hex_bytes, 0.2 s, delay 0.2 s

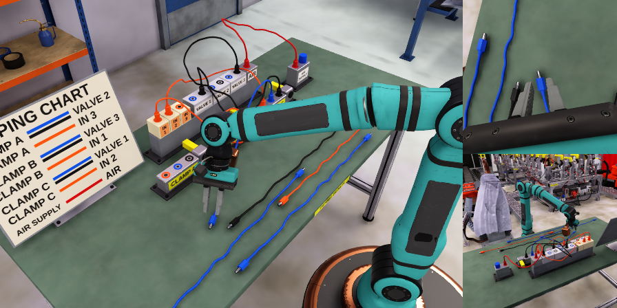R -54 854 717, -11 90 -42, -97 0 26, 24. Base. Camera 908, 0 67 74, 100 0 0

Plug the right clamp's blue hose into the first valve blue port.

7C57FF86C8078037F4C91800800800
